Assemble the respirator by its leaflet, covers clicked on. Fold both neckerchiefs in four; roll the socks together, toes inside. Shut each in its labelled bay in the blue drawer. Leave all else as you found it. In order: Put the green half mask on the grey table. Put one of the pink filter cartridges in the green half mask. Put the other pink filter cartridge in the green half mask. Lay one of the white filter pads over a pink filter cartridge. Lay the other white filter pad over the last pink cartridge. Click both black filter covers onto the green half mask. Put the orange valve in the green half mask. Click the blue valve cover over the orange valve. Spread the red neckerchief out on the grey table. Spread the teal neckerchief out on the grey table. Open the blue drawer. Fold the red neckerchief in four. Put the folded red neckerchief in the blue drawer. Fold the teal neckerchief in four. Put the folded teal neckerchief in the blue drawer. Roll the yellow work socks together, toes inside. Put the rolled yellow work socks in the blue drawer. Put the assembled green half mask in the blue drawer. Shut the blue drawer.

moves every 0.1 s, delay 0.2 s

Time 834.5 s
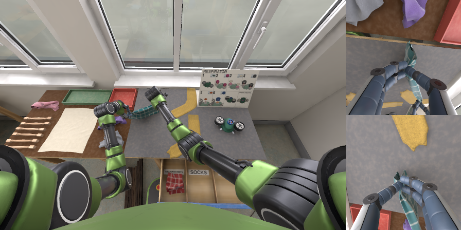C557 R472679386505599512522511403000t500491644i512502646m488503647e522633291 L424679362522596518494483598000t500512644i512500645m488499646e440654257 E500557

R488492493503491499500 L499492472504493494500
R488493492503491498500 L499493472504493493500
R487494492504491498500 L500494472504493493500
R488496492503492498500 L500496474504494493500
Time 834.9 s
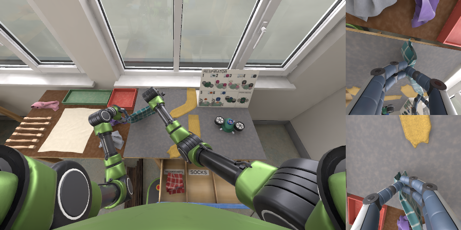C557 R467677384505599516532514406000t500491644i512502646m488503647e521634289 L423677353528593524485479597000t500512644i512500645m488499646e443655247 E500557

R489497493503492499500 L501497476503495494500
R491498494502494499500 L501498480502496496500
R493499495502495499500 L501499485502496497500
L501499491
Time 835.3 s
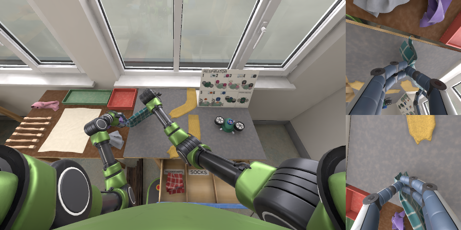C557 R463676382505598520541516410000t500491644i512502646m488503647e520635287 L424676346533590530477477595000t500512644i512500645m488499646e447655239 E500557

hold
L500499497
hold
hold
